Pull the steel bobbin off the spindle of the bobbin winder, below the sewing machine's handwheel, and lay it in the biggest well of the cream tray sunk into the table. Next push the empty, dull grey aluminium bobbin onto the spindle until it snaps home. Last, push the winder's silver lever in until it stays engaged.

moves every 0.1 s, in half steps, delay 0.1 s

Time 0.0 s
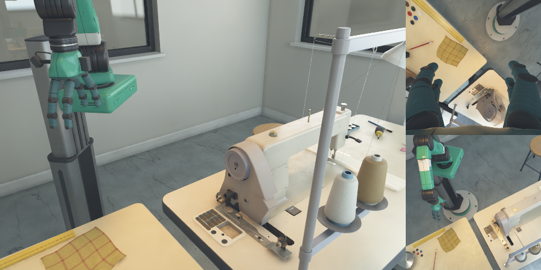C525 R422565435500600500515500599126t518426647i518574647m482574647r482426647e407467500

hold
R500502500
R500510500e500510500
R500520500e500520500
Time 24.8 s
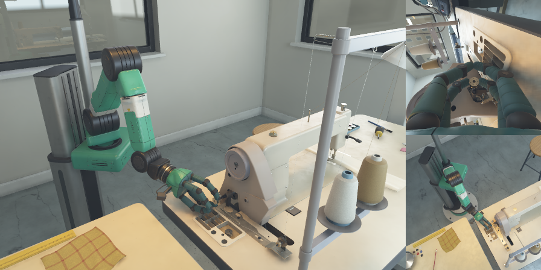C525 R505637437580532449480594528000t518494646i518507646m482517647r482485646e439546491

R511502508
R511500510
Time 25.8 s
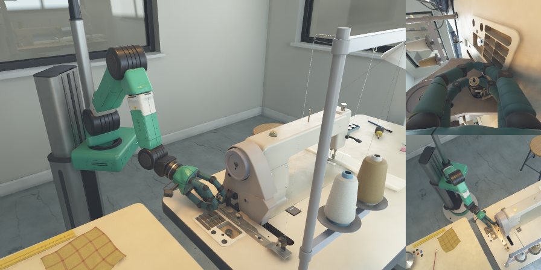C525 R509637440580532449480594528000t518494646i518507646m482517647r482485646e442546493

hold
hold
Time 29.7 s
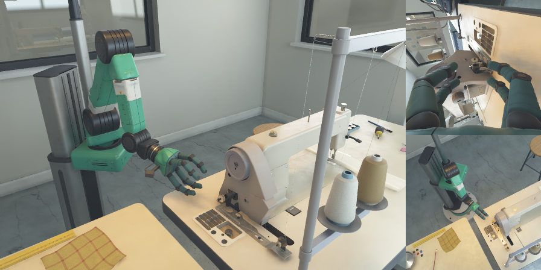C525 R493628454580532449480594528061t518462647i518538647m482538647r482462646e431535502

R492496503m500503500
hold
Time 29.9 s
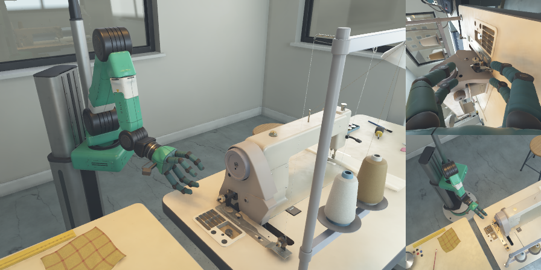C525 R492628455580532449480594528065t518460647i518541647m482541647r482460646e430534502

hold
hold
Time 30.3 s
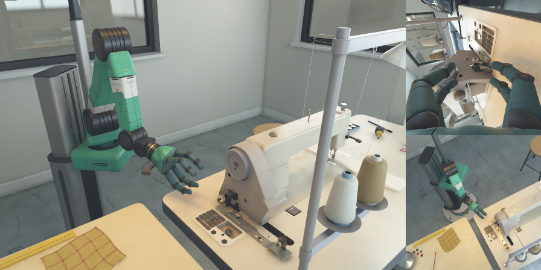C525 R492628455580532449480594528066t518459647i518541647m482541647r482460646e430534502

hold
hold
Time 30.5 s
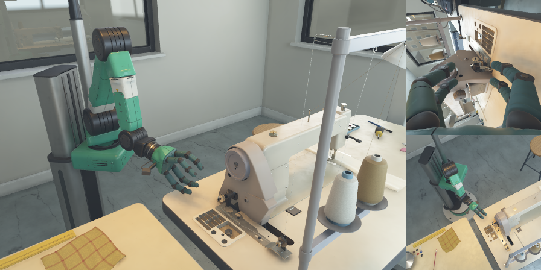C525 R492628455580532449480594528066t518459647i518541647m482541647r482460646e430534502

hold
hold
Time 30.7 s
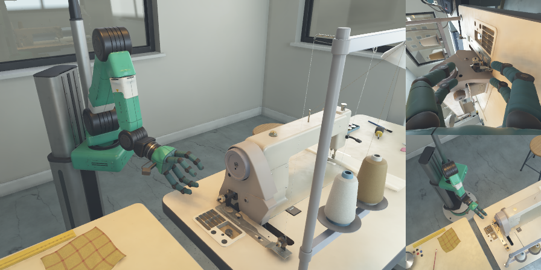C525 R492628455580532449480594528066t518459647i518541647m482541647r482460646e430534502

done
